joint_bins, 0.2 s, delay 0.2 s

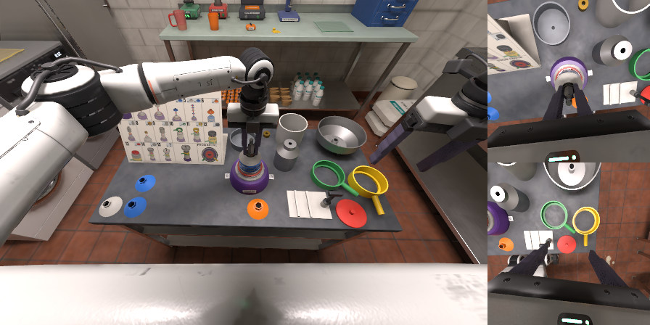R joints 113 79 -105 112 -84 95 -136, 386 -400 249, 0 0 -100, -21 -98 0, 104. L joints 88 5 -92 73 -92 88 -113, 490 -24 171, 0 0 -100, -3 -100 0, 24. Torso joints 349. Base. Camera 143 0 588, 58 0 -81, 0 -100 0

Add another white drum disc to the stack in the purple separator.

128 128 128 128 128 128 128 208 128 128 128 128 128 128 128 71 128 128 128 128
